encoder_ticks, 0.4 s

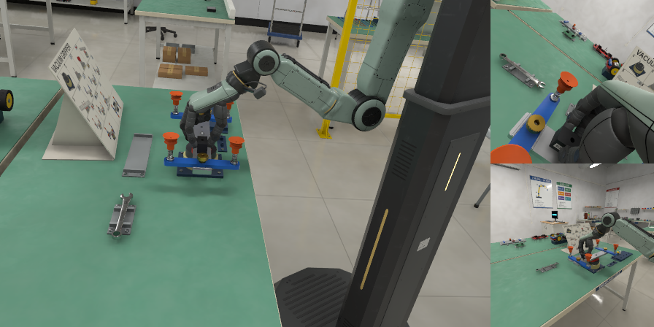R joints -71 1 118 -5 -80 8, 243 472 926, 1 5 -100, 47 88 5, 19, tips 19 37 148, 30 75 150, 7 75 150, -14 51 68. Torso joints 703. Base. Camera -626 1004 1432, 69 -54 -48, -56 -82 11
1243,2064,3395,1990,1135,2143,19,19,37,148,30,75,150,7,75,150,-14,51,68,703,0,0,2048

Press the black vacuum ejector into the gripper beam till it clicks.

1245,2059,3377,1992,1156,2144,4,23,74,133,28,54,143,7,56,141,-14,51,68,703,0,0,2048
